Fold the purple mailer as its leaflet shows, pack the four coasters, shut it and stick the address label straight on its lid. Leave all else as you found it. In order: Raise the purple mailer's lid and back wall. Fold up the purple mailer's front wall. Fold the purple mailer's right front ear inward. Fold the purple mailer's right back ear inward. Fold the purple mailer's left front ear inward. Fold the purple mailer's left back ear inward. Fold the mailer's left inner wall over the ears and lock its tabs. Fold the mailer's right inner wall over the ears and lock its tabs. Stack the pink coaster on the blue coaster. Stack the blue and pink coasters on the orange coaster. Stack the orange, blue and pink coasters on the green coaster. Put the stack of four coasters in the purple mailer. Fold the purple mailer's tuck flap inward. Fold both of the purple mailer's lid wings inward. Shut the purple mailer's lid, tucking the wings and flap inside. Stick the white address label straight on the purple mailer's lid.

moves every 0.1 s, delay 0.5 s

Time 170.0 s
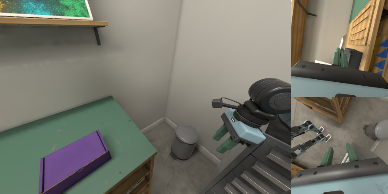C534 R565586301477597500530507595040e640556262 L301586195477509597502600492000e376538150 E488534

L501500518500502500500 B497502510
L502501521500502500500e498499503 B496502512
L502500523500503500500e498501503 B496502513
L503499525500503500500e496500505 B496502514
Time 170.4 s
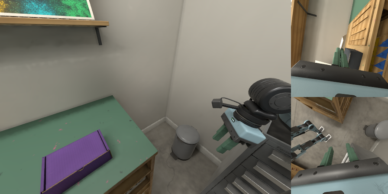C534 R565586301477597500530507595040e640556262 L301586197478509597502600492000e376537150 E488534

L503500528500503500500 B495502515
L503500530500503500500 B494503517
L504499531500504500500 B494503518
L505500533500504500500 B494503519
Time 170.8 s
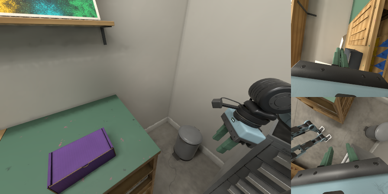C534 R565586301477597500530508595040e640556263 L302586204481509598502600492000e375536151 E488534

L506500536500504500500e494503508 B494503520
L507500538500504500500 B494503522
L507499538500504500500 B493503522
L509500539500505500500 B493504523
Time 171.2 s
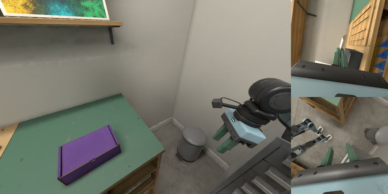C534 R565586301477597499530508595040e640556262 L303586217486508599501600492000e373536155 E488534

L510499540500505500500 B493504523
L510500541500505500500e493507512 B493504524
L511500542500505500500 B492504524
L512499541500505500500 B492504524
